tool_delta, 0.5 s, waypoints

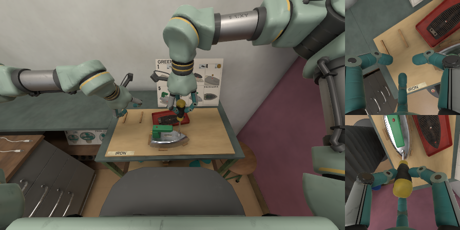R 31 308 309, 2 100 0, 73 -1 68, 25, tips 0 -19 145, 19 10 145, -19 10 146. L -198 365 381, 2 88 48, 100 -3 1, 40, tips 0 28 132, 24 -14 133, -24 -14 133. Base. Camera 561, 0 75 67, 100 0 0

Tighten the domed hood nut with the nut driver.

R503502499502499635485t502517491i464486474m536486475 L500500500500500500499t500500501i500500500m500500500 B500500500
